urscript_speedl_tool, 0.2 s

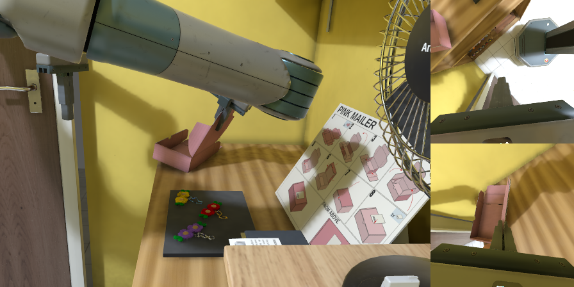R 20 267 1055, -23 80 55, 81 48 -34, 2. L -396 226 930, 0 100 0, -44 0 -90, 0. Base. Camera 416, 1 30 96, 100 -5 0

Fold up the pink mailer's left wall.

speedl(in_tool([-0.001, -0.159, 0.095, 0.07, -0.07, -0.13]), a=5) # right
rq_move(255) # right
speedl(in_tool([0.000, 0.000, 0.000, 0.00, 0.00, 0.00]), a=5) # left
rq_move(255) # left
set_base([0.005, -0.057, -0.16])
